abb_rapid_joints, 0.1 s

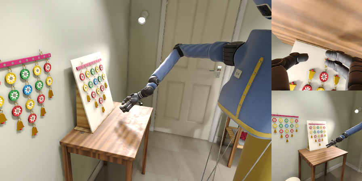R joints 76 75 -112 118 -7 -54 7, 753 -504 89, 76 -20 -62, 12 98 -16, 47, tips 0 -35 159, 15 34 160, -15 34 160. Torso joints 762. Base. Camera 771 805 720, -9 -93 -35, -100 7 6
MoveAbsJ [75.8,74.6,-112.2,118.2,-6.9,-53.5,7.3], vmax, fine, tool0;
g_MoveTo 46.8;
Set_thumb [0.0,-35.2,158.8];
Set_index [15.2,33.8,159.9];
Set_middle [-15.2,34.5,160.4];
Set_torso [762.3];
Set_base [0.0,0.0,0.0];

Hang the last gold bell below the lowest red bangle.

MoveAbsJ [76.9,76.7,-112.9,118.3,-10.1,-50.9,9.0], vmax, fine, tool0;
g_MoveTo 47.3;
Set_thumb [0.0,-35.3,158.9];
Set_index [15.2,33.4,159.9];
Set_middle [-15.2,34.1,160.4];
